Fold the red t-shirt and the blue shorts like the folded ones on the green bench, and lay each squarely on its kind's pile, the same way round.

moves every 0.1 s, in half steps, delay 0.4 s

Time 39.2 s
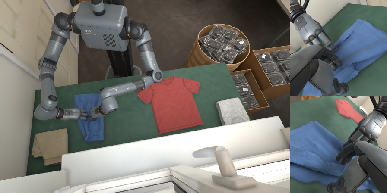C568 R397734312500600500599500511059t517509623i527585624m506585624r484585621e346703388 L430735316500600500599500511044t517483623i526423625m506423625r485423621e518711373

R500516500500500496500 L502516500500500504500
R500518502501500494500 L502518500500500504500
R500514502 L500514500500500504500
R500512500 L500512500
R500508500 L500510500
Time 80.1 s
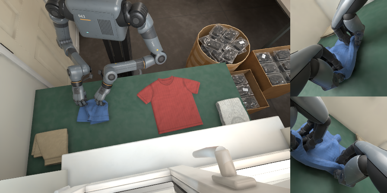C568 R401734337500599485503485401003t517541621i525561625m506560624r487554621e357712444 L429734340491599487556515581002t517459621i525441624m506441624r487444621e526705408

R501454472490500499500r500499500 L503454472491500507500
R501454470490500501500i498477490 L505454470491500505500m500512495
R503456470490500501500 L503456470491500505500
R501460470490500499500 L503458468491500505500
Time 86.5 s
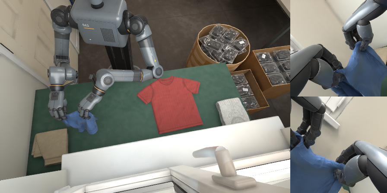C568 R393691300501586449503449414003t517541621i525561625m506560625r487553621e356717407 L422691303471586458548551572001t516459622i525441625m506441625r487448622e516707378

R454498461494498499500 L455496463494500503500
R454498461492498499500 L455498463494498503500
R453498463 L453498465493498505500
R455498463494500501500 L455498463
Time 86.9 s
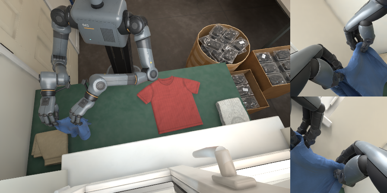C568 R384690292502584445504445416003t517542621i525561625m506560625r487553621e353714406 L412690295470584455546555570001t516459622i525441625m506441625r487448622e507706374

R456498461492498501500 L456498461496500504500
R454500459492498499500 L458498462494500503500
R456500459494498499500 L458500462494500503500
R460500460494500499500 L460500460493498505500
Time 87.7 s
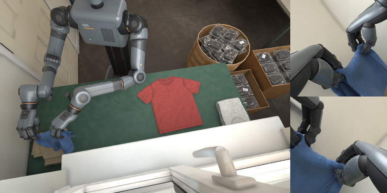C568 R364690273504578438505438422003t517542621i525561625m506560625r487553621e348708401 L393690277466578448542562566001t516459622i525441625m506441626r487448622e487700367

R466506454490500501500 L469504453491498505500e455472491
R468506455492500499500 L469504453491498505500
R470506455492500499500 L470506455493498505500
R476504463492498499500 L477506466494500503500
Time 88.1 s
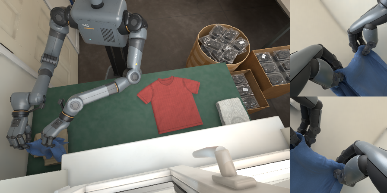C568 R356691263505574433506433426003t517542621i525561625m506560625r487553621e347703396 L384691267464574444540567563001t516459622i525441625m506440626r487448622e481692362

R484504476 L486504477496500504500
R493500489 L493502489
hold
hold
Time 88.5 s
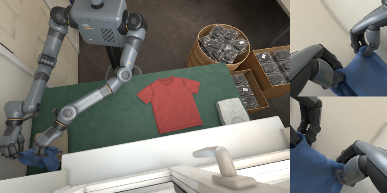C568 R350692253506570429506429430003t517542621i525561625m506560625r487553621e347697390 L378692258462570440537571560001t516459622i525441625m506440626r487448622e468687363

hold
R500500500
hold
L502498500
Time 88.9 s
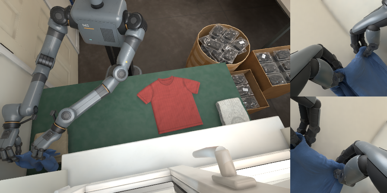C568 R349692252506570429506428430003t517542621i525561625m506560625r487553621e347696389 L377692256462570439536572559001t516459622i525441625m506440626r487448622e465686364

hold
hold
hold
hold
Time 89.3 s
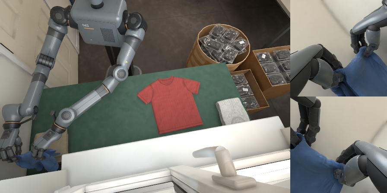C568 R349692252506570429506428430003t517542621i525561625m506560625r487553621e347696389 L377692256462569439536572559001t516459622i525441625m506440626r487448622e465686364

hold
hold
hold
hold
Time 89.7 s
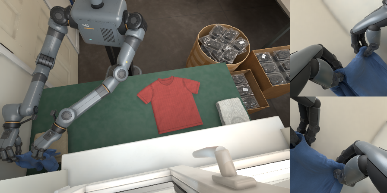C568 R349692252506570429506428430003t517542621i525561625m506560625r487553621e347696389 L377692256462569439536572559001t516459622i525441625m506440626r487448622e465686364

hold
hold
hold
hold
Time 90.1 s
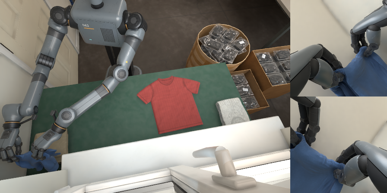C568 R349692252506570429506428430003t517542621i525561625m506560625r487553621e347696389 L377692256462569439536572559001t516459622i525441625m506440626r487448622e465686364

hold
hold
hold
hold
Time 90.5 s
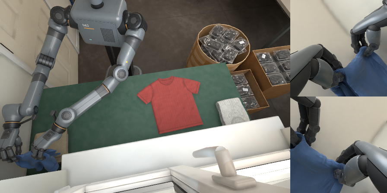C568 R349692252506570429506428430003t517542621i525561625m506560625r487553621e347696389 L377692256462569439536572559001t516459622i525441625m506440626r487448622e465686364

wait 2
R500506498498500500500 L502504496498500500500
R503514494496500500500 L503512492496500500500
R503522492496500500500 L503520492496500502500
R503526492496500502500 L501526494496500502500e487500507
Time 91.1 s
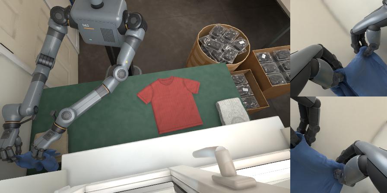C568 R349692252506570429506428430003t517542621i525561625m506560625r487553621e347696389 L377692256462569439536572559001t516459622i525441625m506440626r487448622e465686364

R500526496 L500528498e494498501
R500524502500500500500 L500526504500502500500
R499524510502500500500 L499524510504500498500
R496522516504500500500 L496520516506500497500e516510498
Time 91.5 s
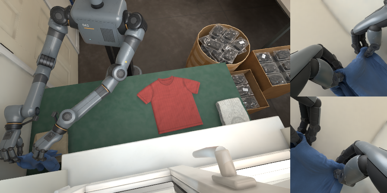C568 R349696250506568427506427432003t517542621i525561625m506560625r487553621e349697389 L377695254461568438536574557001t516459622i525441625m506440626r487448622e462686365

R496522520506500501500 L494520521504500496500e525508492
R496522520508500501500 L496524520504500496500
R496520520508500501500 L496522520506500497500
R496520520510500501500 L496520520509500495500
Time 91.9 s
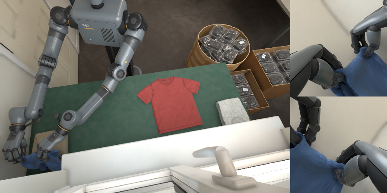C568 R349702251506569428506427432003t517542621i525561625m506560625r487553621e349699391 L377701255462569439537572559001t516459622i525441625m506440626r487448622e463687365

R496518520510500501500 L496518522509500495500
R496518520510500501500 L496518520509500495500
R496520520508500501500 L496520520509500495500
R498518522508500501500 L496520522509500495500
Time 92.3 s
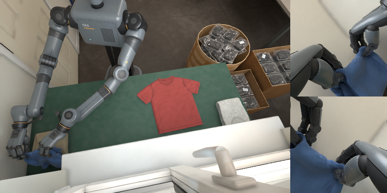C568 R348707256505573432507432427003t517542621i525561625m506560625r487553621e347701394 L376706260464573442539568562001t516459622i525441625m506440626r487448622e467689365

R496518524510500499500 L496518522507500495500
R496514522510500499500 L496514522507500495500
R498514518508500501500 L496510518507500495500
R499508512 L499508512
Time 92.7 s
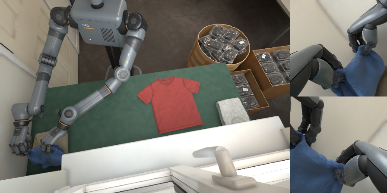C568 R347711260505578437507437423003t517542621i525561625m506560625r487553621e345703397 L375711265467578447541563566001t516459622i525442625m506440626r487448622e469691365

R499504506502498500500 L499504506502500498500
R500500502
hold
hold
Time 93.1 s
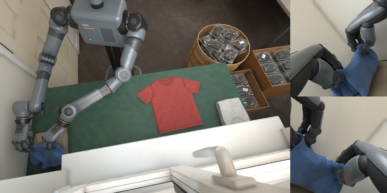C568 R347715264505581442507442419003t517542621i525561625m506560625r487553621e343703400 L374714269470582451543558569001t516459622i525442625m506441626r487448622e470692365

hold
R499504506504502500500 L499504506502500500500
R499510512506502501500 L499510512504500498500
R500516516510500501500 L498514516509500495500
R498518520512500501500 L496518520511500493500
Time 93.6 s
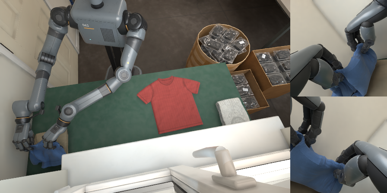C568 R346715265505582443507442419003t517542621i525561625m506560625r487553621e343703400 L374715269470582451544557569001t516459622i524442625m506441626r487448622e470692365

R498518520512500501500 L496520522511500493500
R498520520514500501500t504529485 L496520524511500493500e504498496
R498522520514500501500 L498522522513500493500
R498522520516500502500 L498520518513500493500
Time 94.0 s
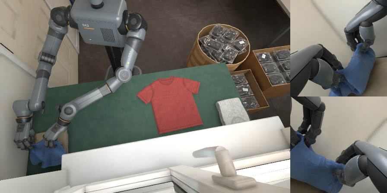C568 R346717268504585447507447415003t517542621i525561625m506560625r487553621e342703402 L374717272472585455545553572001t516459622i524442625m506441625r487448622e470692365

R498522520518500502500 L496520520515500491500
R498520520518500502500 L496522520515500489500
R498522518518500502500 L496522518515500491500m500514494
R498522516516500502500 L498520516515500491500
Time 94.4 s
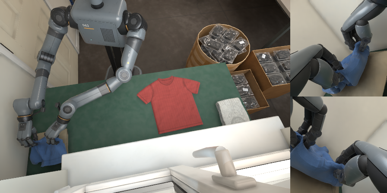C568 R346722272503590456507456411003t517541621i525561625m506560625r487553621e340703403 L374722277477590463547544576001t516459622i524442625m506441625r487448622e470692365

R499518514514500501500 L499516514511500493500
R499510510510500501500 L499512510509500495500
R499504506506500501500t505530484m500488495 L499506506t506467482
R500502502
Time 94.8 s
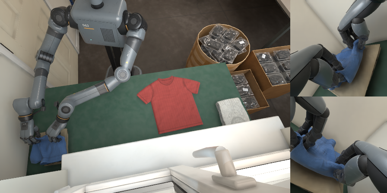C568 R345728277502595469508468405003t517541622i525561625m506560625r487553621e339702403 L373727282483595473550532580001t516460622i524442625m506441625r487448622e468690365

hold
hold
R500500502t505529485 Lt506467483i498522490
R500500504t503519491i499485494m500494497r500505500 L502500502t504478490i499514494m500507496r500496500
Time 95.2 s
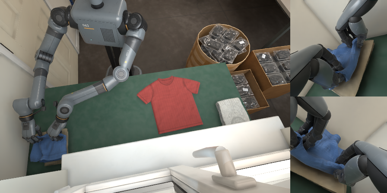C568 R345730279502597474508474404003t517541622i525561625m506560625r487553621e338702403 L373730284486596478551526582001t516460623i524442625m506442625r487448621e467690365

R497500506t501497499i500500498m500505499r499512500 L503500506502500498500t501501498i500497498m500495498r499486500
R499500506502500500500t500482502i501511500m500513500r499515500 L503500506t500518501i501486500m500487499r498482500
R499500508t500479502i501513500m500513500 L503500506t500521501i501485500m500486500r499487499
R499500508t500480501i501512500r499510500 L503500506502500498500t500521501i501486500m500488500r499490499
R499500508502500500500t500492500i500505500 L503500506t500508500i500495500m500496500
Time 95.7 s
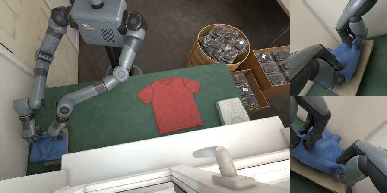C568 R345730279502597474508474404003t517541622i525561625m506560625r487556621e338702403 L373730284486597478551526582002t516460623i524442625m506441625r487446621e467690365

R499498508t500498500i500501500 L501498506t500501500r500497500
R499498506i500499500 L503500506502502498500i500502500
R499500506502500498500t500501500m500499500 L503500506
R499500506i500499500 L504500504i500501500
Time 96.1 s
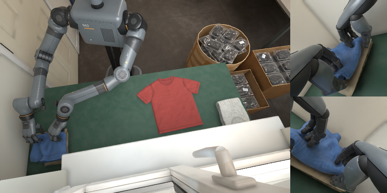C568 R345730281502597475508475403037t517520623i526574624m506573625r485571621e337702404 L374730285487597480551524582038t517481623i526426624m506426624r485429621e468691365

L502500504
hold
hold
hold
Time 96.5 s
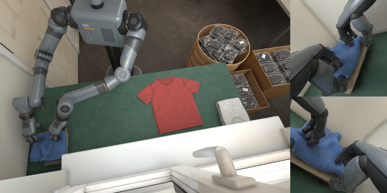C568 R345730282502597477508477403037t517520623i526574624m506573625r485573621e337702405 L374730287488597481552523582036t517480623i526427625m506427624r485427621e469691365

hold
R500482502502500502500 L502482502502500498500
R502464504 L503464506502498498500
R503448508504502500500 L507450511502498498500
R503442512506506501500 L513444513502500498500e520484484
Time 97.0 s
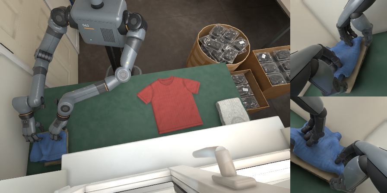C568 R345730283502597477508477403037t517520623i526573625m506573625r485573621e337702405 L374730287488597481552523582036t517480623i526427625m506427624r485427621e469691365

R507440515506512501500e489480493 L521444514504502498500
R510444517508518501500 L526448517504504496500
R514446523510520499500 L536454522504504496500e542488484
R517448530510520499500 L546456525504504496500
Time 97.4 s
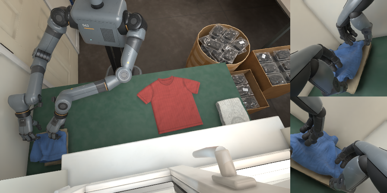C568 R345720284501598480506480402037t517520623i526573625m506573625r485573621e335699404 L376720289489598482552521583036t517480623i526427625m506427624r485427621e472689362

R519452532508520499500 L554462527504504496500
R521458534508518501500 L556468528504504496500
R519468530508514501500 L548478523504502498500
R514478523506510501500 L536486518504502498500
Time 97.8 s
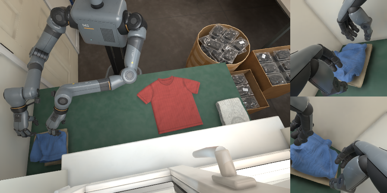C568 R348708290499599486492486401037t517520623i526573625m506573625r485573621e333696403 L384710294491599485555517582036t517480623i526427625m506427624r485427621e481687359

R507490513 L519494508
R502498504502502500500 L506500503
R500500500
hold
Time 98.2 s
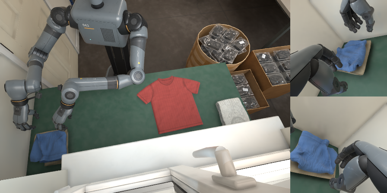C568 R352701296498600491481491402037t517520623i526573625m506573625r485573621e333695402 L394704299492599488557514581036t517480623i526427625m506427624r485427621e491688359

hold
hold
Rt504503501i500504500m500501500
Rt527515499i502520500m500513503r500505501
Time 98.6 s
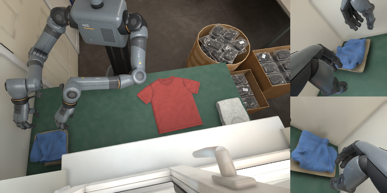C568 R352700297498600492480492402037t517520623i526573625m506573625r485573621e333695402 L395704299492599489557514581036t517480623i526427625m506427624r485427621e491688359

Rt547535487i504541493m500540501r498525501
Rt548554470i506557478m500558492r496545494
Rt522562457i505546475m500559479r494557481
Rt495551462i503524483m500536481r496541481
Rt486530478i501509492
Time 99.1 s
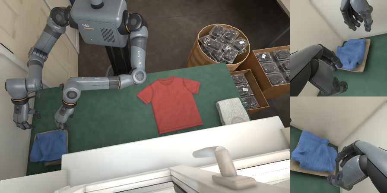C568 R352700297498600492480492402042t544533622i528594624m506588628r484581622e333695402 L395704299492599489557514581036t517480623i526427625m506427624r485427621e491688359

Rt490511493i501506494m500510491r499509492
Rt495504498m500507493r499506494
R503502492498498500500t495503499r500504495 L504498500
R510506479498496500500m500502497 L510498501500502500500
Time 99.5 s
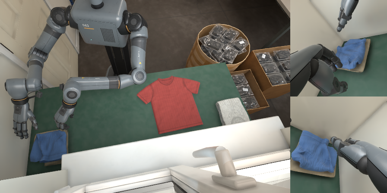C568 R352700297498600492480492402027t565598576i533638601m506646609r479638604e333695402 L395704299492599489557514581036t517480623i526427625m506427624r485427621e491688359

R518512464498494500500m500503497r500500499 L516500500500504500500
R525518452496490500500t501500500r500499500 L522500498500506500500
R527524448496490500500r500503496 L526500499500506500500
R525526450496490500500m500501498 L528500499500506500500
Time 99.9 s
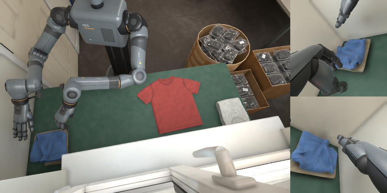C568 R353701295498600491481491402027t559603574i533643596m506650605r478642600e334695401 L396704299492599489557514581036t517480623i526427625m506427624r485427621e492689359

R523526452496490500500m500500499 L526498499500508500500
R520528458494488499500t499501500m500499500 L527500495500508500500
R518532462494488499500t498501500 L525500494500508500500
R515534467496490502500t499501500 L525498494500506500500
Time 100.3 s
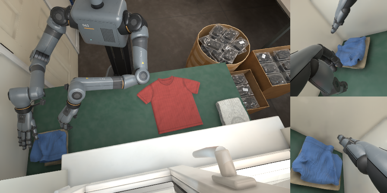C568 R358706284499599489488489401029t560602574i533643596m506654601r479640602e340694394 L401704299492599489561514578036t517480623i526427625m506427624r485427621e497689360

R515536473496490500500t497501500 L523500494500506500500e524494500
R512536479494490499500t499500500 L525500494500506500500
R510536485494490499500 L525498494500508500500
R505538490496488500500 L525500492502508500500
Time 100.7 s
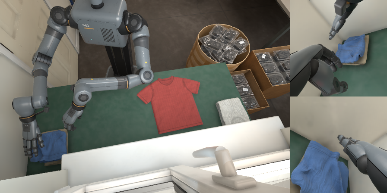C568 R362713275500599487497487401028t559603574i533643596m506652601r479641601e344694390 L407704298491599489565514574036t517480623i526427625m506427624r485427621e502690361

R501540494498490500500 L523500490502506500500
R500544498498496500500 L521502486500506500500
R500548500 L522504484500506500500
R500550502 L524504480500504500500
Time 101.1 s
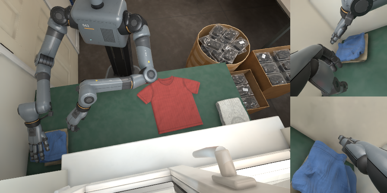C568 R365721271501599483505483402028t558603574i533643596m506652601r479641601e346695390 L412704296490599490569514571036t517480623i526427625m506427624r485427621e507689361

R500542502 L520504482500504500500
R500534500 L514504485500504500500
R500522500 L509502491
hold
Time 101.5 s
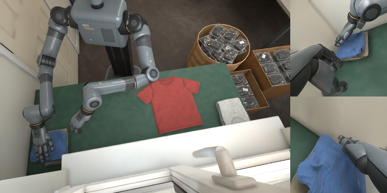C568 R365731271502598483507483402028t558603574i533643596m506652601r479641601e348698391 L417705293490599490572514568036t517480623i526427625m506427624r485427621e510688362

hold
hold
hold
hold
